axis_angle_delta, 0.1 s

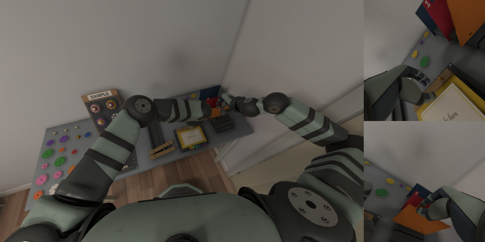R 512 -236 182, 20 23 -95, 98 -2 20, 0, tips 13 35 104, 14 44 105, 6 38 53, -8 36 47. L 487 -93 58, -12 -1 -99, -96 -25 12, 23, tips 12 -20 105, 20 -55 106, 6 -57 106, -9 -34 52. Base. Head -6 57. Camera 124 -11 684, 53 -5 -84, -10 -99 0

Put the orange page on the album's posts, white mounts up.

right position: -1.5 1.5 -0.4; rotation: 0.23 -0.97 0.00 7.9; gripper: 0.0; thumb: 0.2 1.0 -0.4; index: 0.2 -1.0 -0.4; middle: 0.0 0.0 0.0; ring: 0.0 0.0 0.0
left position: -1.3 2.5 2.2; rotation: 0.24 -0.53 0.81 1.8; gripper: 2.9; thumb: 0.1 0.2 0.0; index: 0.0 -0.4 0.0; middle: 0.0 -0.4 0.0; ring: 0.0 0.0 0.2
